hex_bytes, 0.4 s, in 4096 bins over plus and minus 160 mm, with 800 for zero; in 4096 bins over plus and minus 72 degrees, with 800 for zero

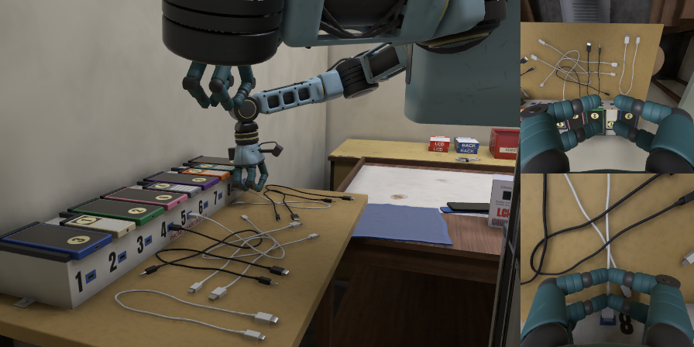R -21 327 1091, 9 100 -1, -36 2 -93, 0, tips 19 -4 109, 19 6 109, -19 6 108, -19 -5 108. L -58 71 651, -7 100 2, -36 0 -93, 13, tips 19 15 109, 19 -15 109, -19 -15 109, -19 15 109. Base. Camera 1199, 0 24 97, 100 1 0

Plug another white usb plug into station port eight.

79E8047EF8057FC800FFA8008008008008008008008008008008017F48008008007FF7FD802E22800800800800800800800800800800800800800800800
